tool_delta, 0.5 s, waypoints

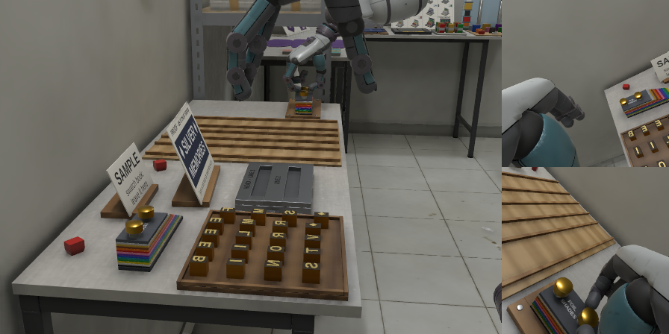R 155 350 1639, -2 100 0, -95 -1 -31, 11, tips 24 35 133, 26 79 135, 9 54 92. L 62 124 644, 0 100 0, 100 0 5, 119, tips 22 14 152, 30 -130 154, 6 -130 154. Base. Camera 415, 0 34 94, 100 0 0

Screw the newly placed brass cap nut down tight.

R500501500499500504489t501506497i501494497m500499496 L500500500500500500500 B500500500
